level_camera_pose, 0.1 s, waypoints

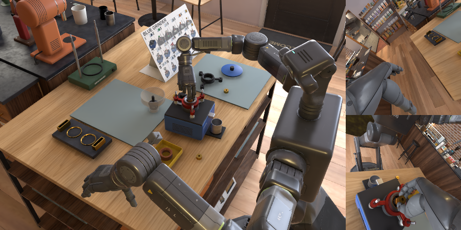R 56 956 1167, 0 100 0, 11 0 -99, 16, tips 17 32 123, 24 63 125, 6 64 125, -10 43 55, -22 42 50. L -169 733 497, 0 100 0, 90 0 -44, 96, tips 15 12 123, 21 -106 124, 4 -106 125, -13 -107 122, -28 -104 102. Base. Camera 1142, -2 68 73, 100 2 0
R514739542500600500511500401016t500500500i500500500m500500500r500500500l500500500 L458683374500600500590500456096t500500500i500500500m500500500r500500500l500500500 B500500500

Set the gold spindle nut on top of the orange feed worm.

R514740541500600500446500416002t500513496i499494498m500493498l501499501 L458684374500600500590500456096
